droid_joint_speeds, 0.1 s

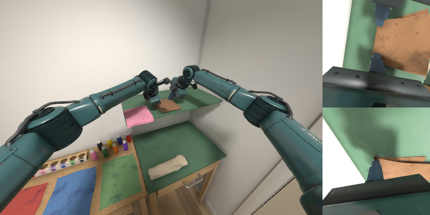R joints 90 33 -75 63 84 -67 -75, 692 -197 1184, 51 30 -81, -81 -15 -56, 0. L joints 91 -5 -79 52 60 -66 -27, 663 -103 1183, 60 -24 -76, -80 -14 -59, 0. Torso joints 508. Base. Head -12 30. Camera 118 -19 1461, 85 -18 -50, -21 -98 0

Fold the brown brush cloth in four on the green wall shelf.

[-0.02, 0.00, 0.00, 0.01, -0.01, 0.02, 0.00, 1.00, 0.00, 0.00, 0.00, -0.01, 0.00, 0.00, 0.00, 1.00, 0.000, 0.000, 0.000, 0.00, 0.00, 0.00]
